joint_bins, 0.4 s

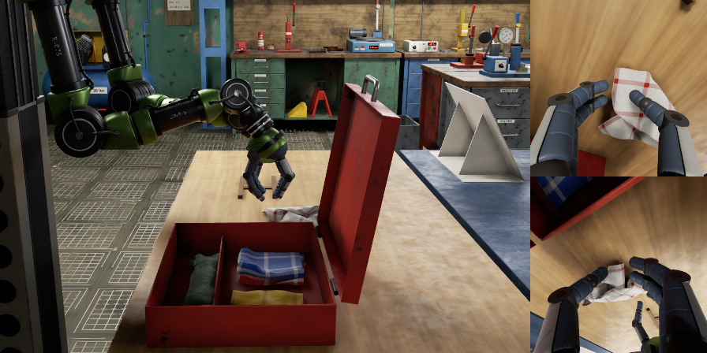R joints -14 2 105 -18 -70 -142, 534 -125 123, 5 12 -99, -93 36 0, 29, tips 0 -24 145, 12 23 146, -12 23 147. L joints -27 7 88 -32 -71 -125, 530 55 62, 0 0 -100, 91 42 0, 29, tips 0 24 146, 12 -22 146, -12 -23 146. Torso joints 766. Base. Camera 527 -1522 545, 0 96 -27, 100 0 0

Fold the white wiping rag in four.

129 127 128 129 131 130 60 128 128 128 128 128 128 128 128 128 128 128 125 127 130 131 60 128 128 128 128 128 128 128 128 128 128 128 128 128
